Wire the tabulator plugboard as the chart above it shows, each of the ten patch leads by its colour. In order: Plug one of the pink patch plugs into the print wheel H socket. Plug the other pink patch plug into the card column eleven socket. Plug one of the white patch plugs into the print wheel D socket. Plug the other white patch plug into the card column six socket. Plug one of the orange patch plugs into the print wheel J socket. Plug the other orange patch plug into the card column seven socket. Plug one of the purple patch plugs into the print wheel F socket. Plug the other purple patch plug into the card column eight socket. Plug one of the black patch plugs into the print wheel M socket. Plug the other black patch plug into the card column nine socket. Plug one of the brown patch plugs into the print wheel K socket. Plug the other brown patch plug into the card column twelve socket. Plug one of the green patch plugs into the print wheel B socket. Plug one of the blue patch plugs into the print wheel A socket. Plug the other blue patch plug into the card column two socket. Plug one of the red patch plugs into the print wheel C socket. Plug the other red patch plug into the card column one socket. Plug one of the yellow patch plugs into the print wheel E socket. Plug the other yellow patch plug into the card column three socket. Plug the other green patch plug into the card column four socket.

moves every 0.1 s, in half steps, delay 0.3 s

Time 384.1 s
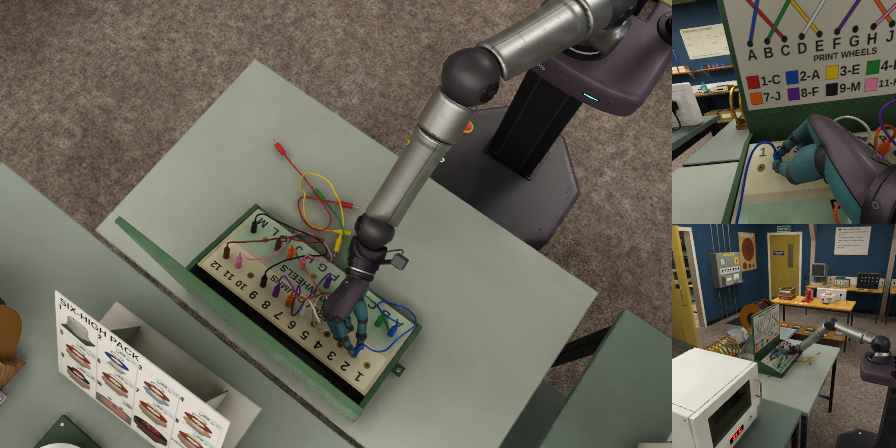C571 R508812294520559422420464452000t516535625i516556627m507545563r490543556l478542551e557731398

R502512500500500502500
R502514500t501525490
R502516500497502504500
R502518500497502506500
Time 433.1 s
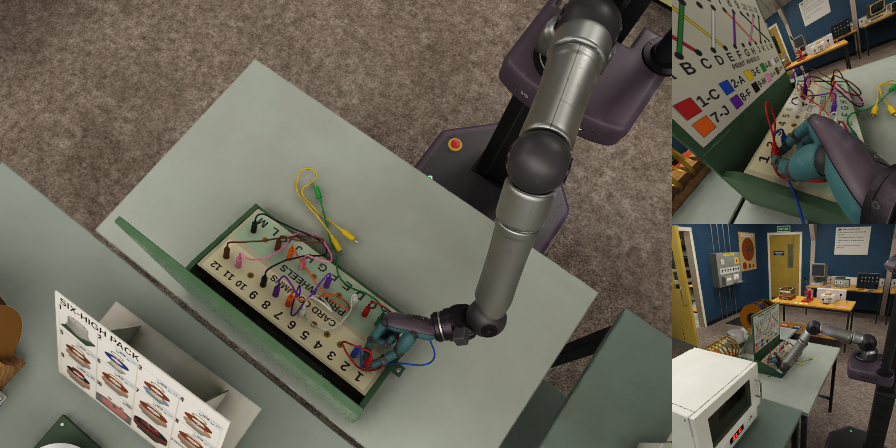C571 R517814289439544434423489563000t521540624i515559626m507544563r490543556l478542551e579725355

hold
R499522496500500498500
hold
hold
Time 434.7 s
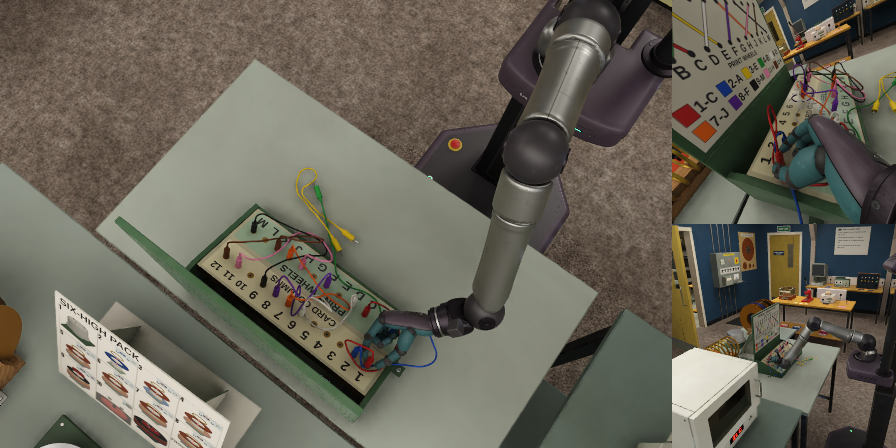C571 R517811289445545430421499561008t514530624i515564626m506543574r490541565l479539562e577718358

Rl501500499
hold
Rl500500498
hold
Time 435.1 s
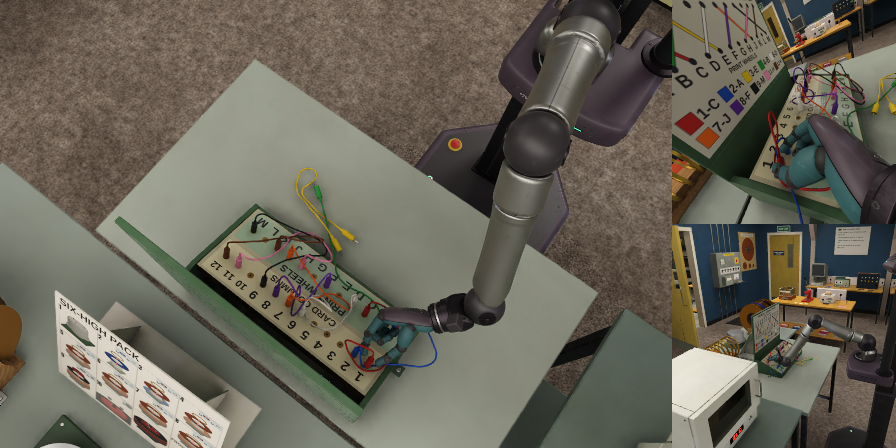C571 R517809290446545429421500561008t515530624i515564626m506543574r490540566l479539561e576716359

R502498502t500502500i500497500
Rt500506499i501493498m500500498r500500498l500500498
Rt500501500i500498500m500501500r500501500l500500499
Rt501505499i501495499m500500499r500500499l500500499
Rt500499500i500501500m500500501r500500501l500500501
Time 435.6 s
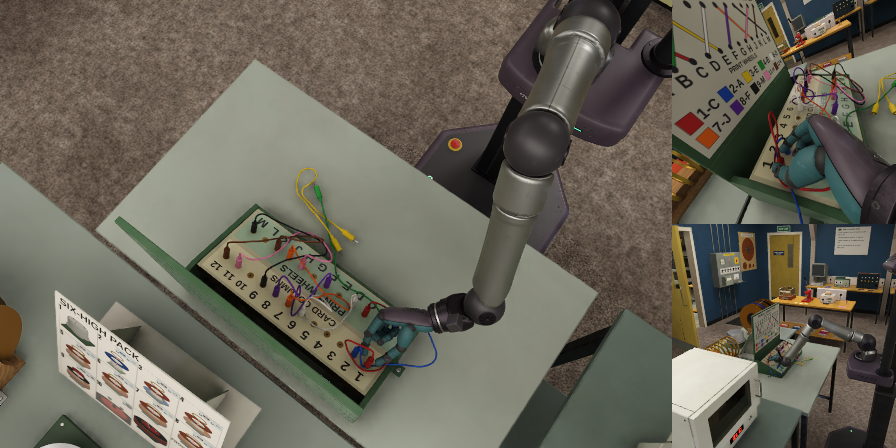C571 R517809290446545429421500561004t515532624i516561625m506543574r490540566l479539559e576716359

Rt501505499i501496499m500500499r500500499l500500499
R499498504t500502501i500498501m500500501r500500501l500500501
Ri500499501
Rt499502501i500498501
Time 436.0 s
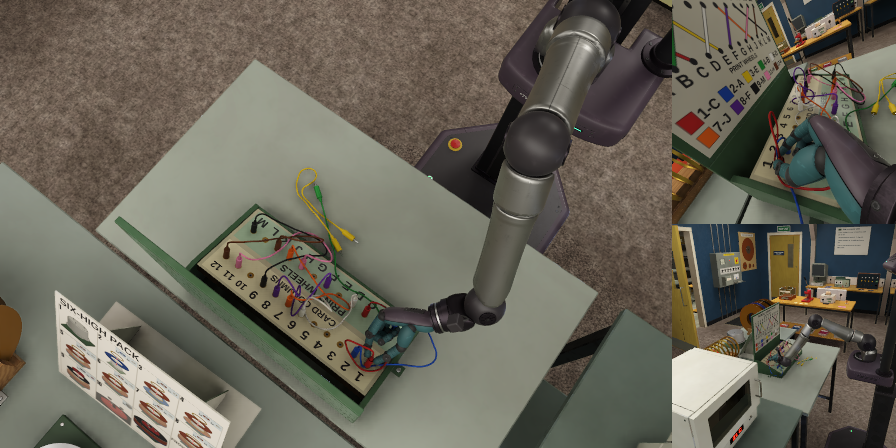C571 R517809290446545429420500561001t515535623i516558624m506544574r490540565l479539559e577716359

Rt499504500i500495500
Rt499500500
Rt500504498i500496498
Rt501511497i502490496m500500497r500500497l501500497
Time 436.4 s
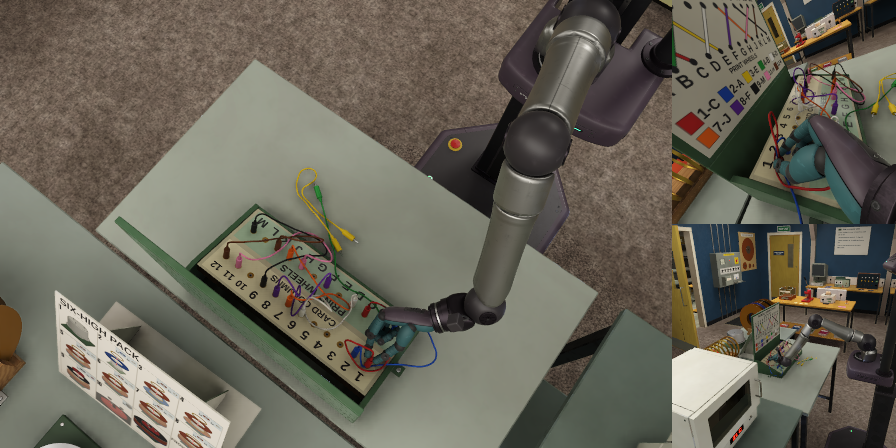C571 R517809290446545429420500561000t515537625i516556626m506543574r490540566l478539560e577716359

hold
R500500502m500500497r500500497
R500504500502500502500m500500497r500500497l501500497
R500510498503502504500m500500497r500500497
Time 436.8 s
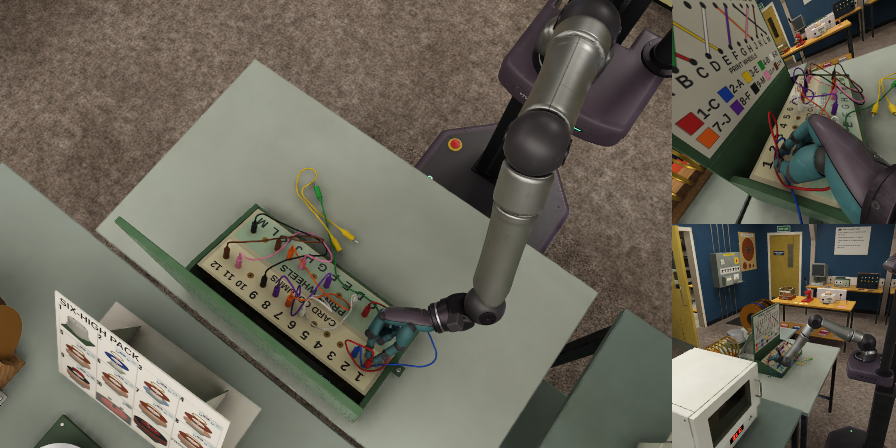C571 R517809290446545429420500561000t515538625i516555626m506544572r490540564l479539558e577716359

R500514498505502507500m500500497r500500497
R501520496507504507500i501490497m500500497r500500497l500500498
R499524496507504507500
R499528494507504507500m500500497r500501498l500501498
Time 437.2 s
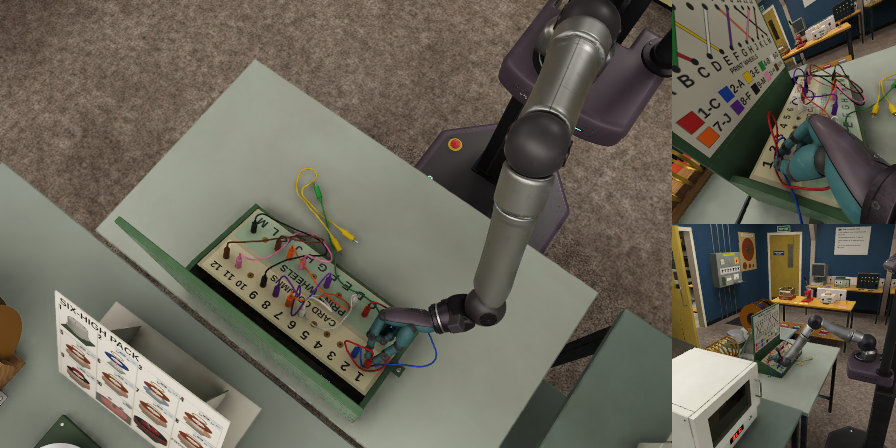C571 R517809290444545430421497561000t516538625i517555626m506544569r491540561l479539555e577717358

R499532494509504507500
R499532492507504505500
R499532492506502503500t497509497m500501499r499501499l500501500
hold
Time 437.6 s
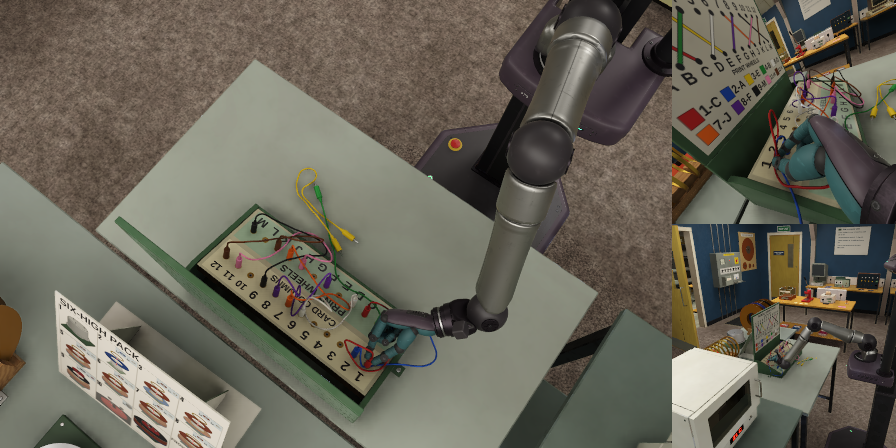C571 R517810289440544433423491563000t519539625i516555626m506544565r491541558l479540552e579721356

hold
hold
R497532494504500497500
R497534492
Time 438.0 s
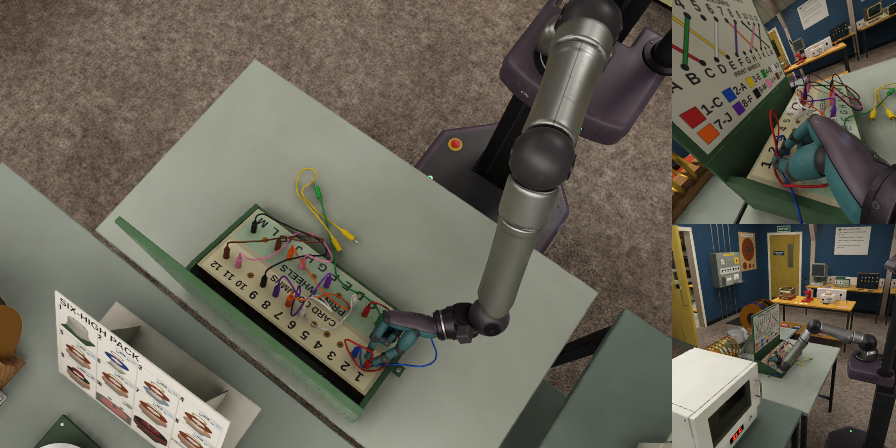C571 R518810289438542434424488564000t520539625i516556626m506545564r490541557l479541552e580724355

R497536492506500499500
R497538490506500499500
R497538490
hold
